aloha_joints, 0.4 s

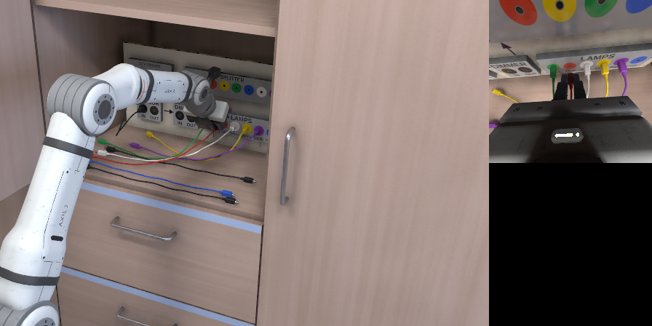R joints 6 26 81 9 26 -12, 796 -58 81, 74 0 -67, -1 -100 0, 11. Torso joints 316. Base. Camera -530 -619 655, 85 31 -43, 36 -93 5
[0.101, 0.449, 1.409, 0.162, 0.457, -0.205, 0.10, 0.316, 0.000, 0.000, 0.000]

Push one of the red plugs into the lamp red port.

[0.099, 0.458, 1.396, 0.157, 0.457, -0.200, 0.00, 0.316, 0.000, 0.000, 0.000]
